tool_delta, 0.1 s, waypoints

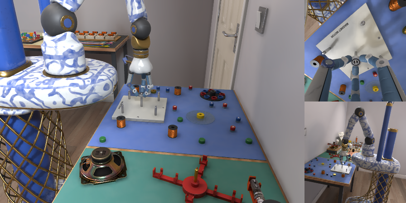R -40 393 897, 0 100 -1, 95 1 31, 22, tips 0 -18 146, 18 10 146, -16 10 146. Base. Camera 471, 1 44 90, 100 -1 0

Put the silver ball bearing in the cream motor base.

R500500500500501500495t500500500i500500500m500500500 B500499500
